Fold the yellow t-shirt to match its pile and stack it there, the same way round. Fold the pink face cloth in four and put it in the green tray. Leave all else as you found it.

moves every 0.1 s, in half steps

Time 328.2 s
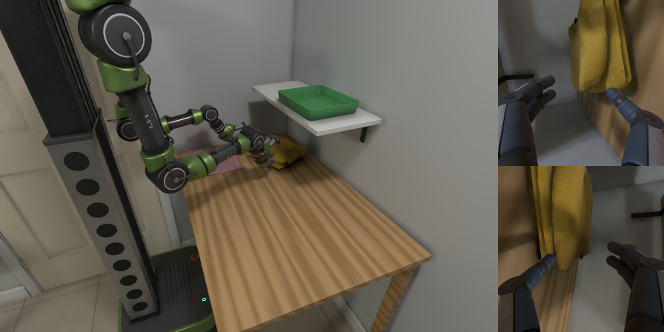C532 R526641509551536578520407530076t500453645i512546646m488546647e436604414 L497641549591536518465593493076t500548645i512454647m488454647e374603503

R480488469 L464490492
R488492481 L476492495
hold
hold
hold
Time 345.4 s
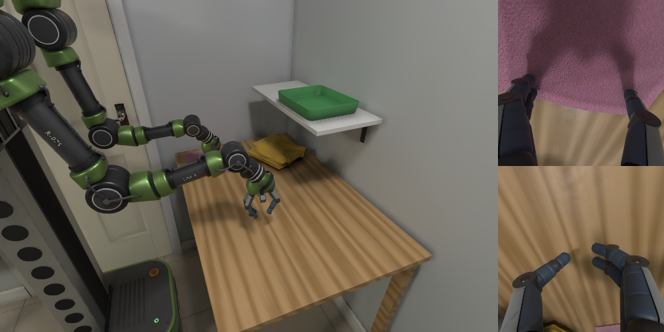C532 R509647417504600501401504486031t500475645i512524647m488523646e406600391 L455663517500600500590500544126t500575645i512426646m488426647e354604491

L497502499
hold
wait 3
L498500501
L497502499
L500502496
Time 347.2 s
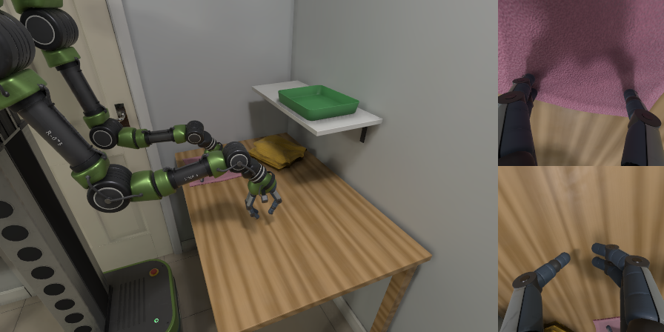C532 R510647417504600501401504486031t500475645i512524647m488523646e407600391 L460664502500600500590500544126t500575645i512425647m488426646e358603489

Li500501500
hold
L499500498i500501500
hold
hold
L502500490
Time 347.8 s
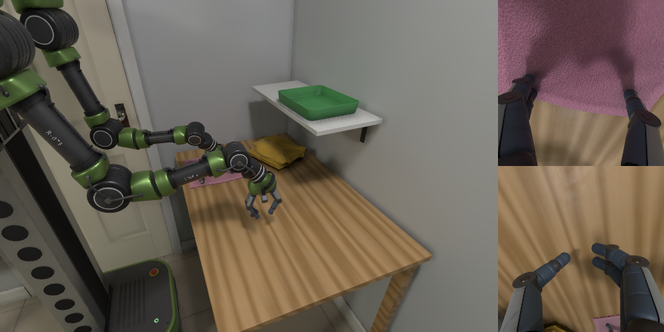C532 R510647417504600501401504486031t500475645i512524647m488523646e407600391 L461664499500600500590500544126t500575645i512426647m488426646e359603488

L506500480i500501500
L512500462
L517500449
L521500434
L525500422
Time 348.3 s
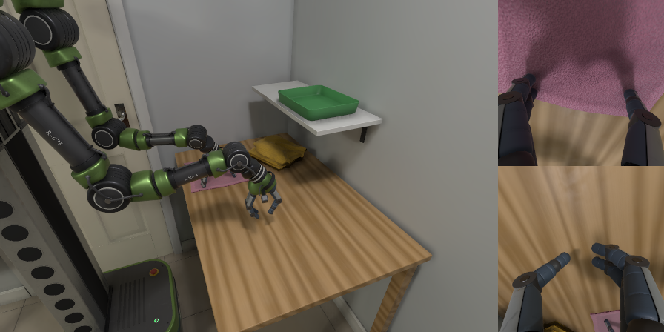C532 R510647417504600501401504486031t500475645i512524647m488523646e407600391 L464664490500600500590500544126t500575645i512426647m488426646e362603487

L527500412
L528500409
L530500408
L530500408
L530500408
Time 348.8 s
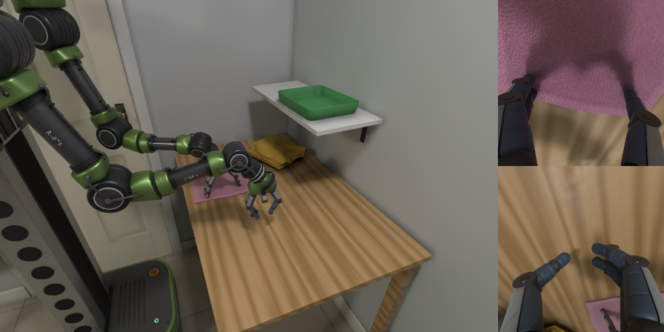C532 R510647417504600501401504486031t500475645i512524647m488523646e407600391 L471664471500600500590500544126t500575645i512426646m488426646e370601482

L528500409
L526500419
L522500429
L516500447m500500501
L511498460
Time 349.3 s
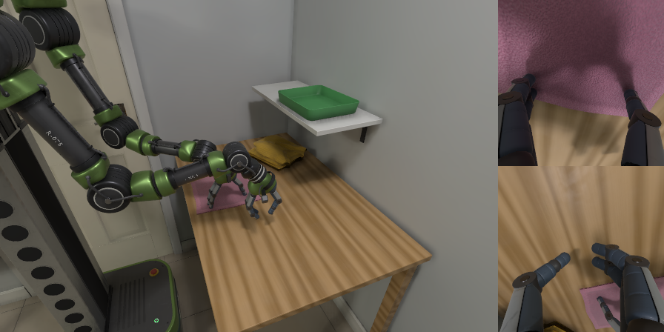C532 R510647416504600501401504486031t500475645i512524647m488523646e407600391 L476664456500600500590500544126t500575645i512426646m488425647e378597476

L507494475
L502484490
L501472502
L500458511m500501500
L501450522i500499500
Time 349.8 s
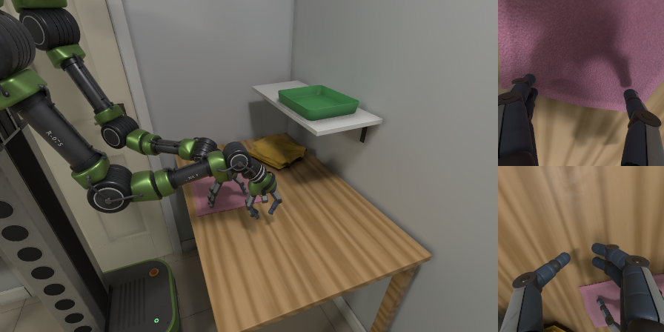C532 R510647416504600501401504486031t500475645i512524647m488523646e407600391 L477659455500600500590500544126t500575645i512426647m488427647e379596475

L502448530m500500499
L500462526
Li500501500
L498492505i500501500
hold
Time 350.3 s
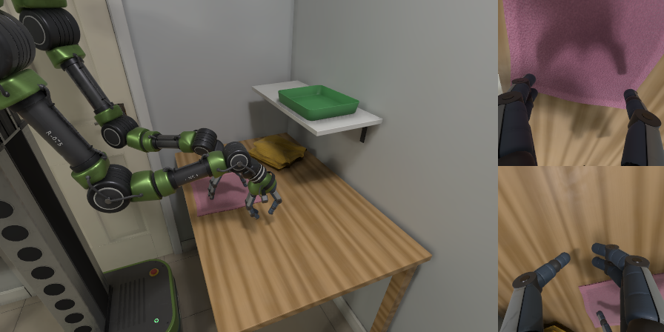C532 R510647416504600501401504486031t500475645i512524647m488523646e407600391 L477654458500600500590500544126t500575645i512426647m488426646e378597476

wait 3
L499498503
hold
hold
R497498503500498500500 L498498505t500491500i500509500m500509500
R497498508 L499498512t500488500i500512500m500512500
R497498512 L499498518t500489500i500511500m500512500
R495498518498496501500 L500498526t500489500i500511500m500511500
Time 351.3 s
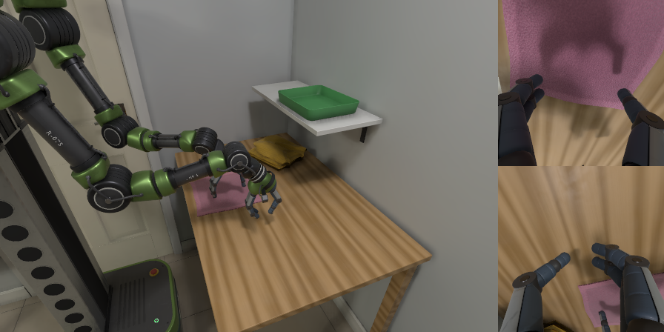C532 R510647417504600501401504485031t500475645i512524647m488523646e407600391 L477653460500600500590500544109t500564646i512438647m488438647e378597477

R494498522 L503498531t500489500i500511500m500511500
R493500529499496503500 L503500538t500489500i500511500m500511500
R492500532 L505500541t500489500i500511500m500511500
R493500534501498502500 L504500544t500489500i500511500m500511500
R491500534500498500500 L504498544t500489500i500511500m500512500
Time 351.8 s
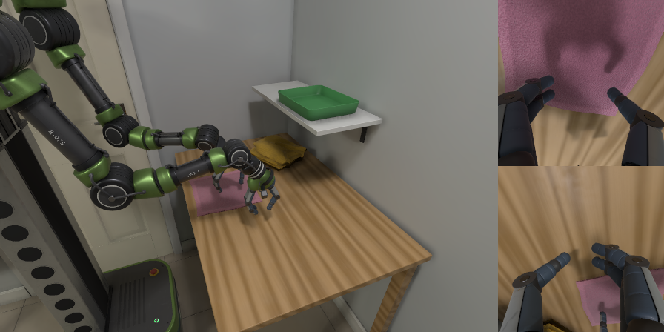C532 R509647423502600501402502483031t500475645i512524647m488523646e408600393 L479654467500600500590500544076t500547646i512454647m488454647e378597479

R493500534500496500500 L504498544t500489500i500512500m500512500
R493500534 L504498544t500489500i500512500m500512500
R494500536 L506498543500502500500t500488500i500512500m500512500
R493502534500498500500 L506498543t500488500i500511500m500511500
R491502534 L506498543t500489497i500509498m500508498
